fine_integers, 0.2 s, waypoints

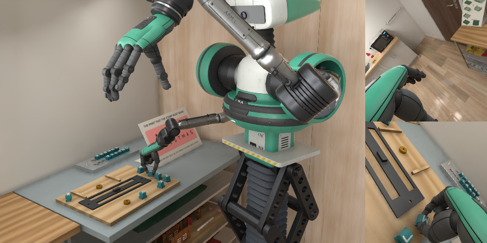R 188 -474 41, -1 1 -100, 68 -74 -1, 5, tips 15 32 124, 16 59 125, 7 44 67, -10 40 59, -21 40 54. L 562 248 575, 0 0 -100, -100 0 0, 96, tips 15 12 123, 21 -106 124, 4 -106 125, -13 -107 122, -28 -104 102. Base. Camera 875 902 728, -51 -81 -29, -84 54 -3
18776,-47415,4137,-29212,-11358,55,478,1524,3192,12388,1632,5931,12518,651,4408,6738,-985,4009,5947,-2129,3972,5381,56162,24804,57465,22199,-22181,10,9600,1507,1202,12308,2107,-10566,12423,399,-10620,12530,-1252,-10691,12154,-2812,-10440,10220,0,0,0

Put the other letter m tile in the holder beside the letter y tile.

18782,-47415,4810,-29212,-11358,53,0,1712,4786,11822,1860,4360,11935,649,4407,6511,-988,4110,5720,-2120,4054,5246,56177,24808,57460,22200,-22181,9,9600,1507,1202,12308,2107,-10566,12423,399,-10620,12530,-1252,-10690,12154,-2812,-10440,10220,-2,-3,-3
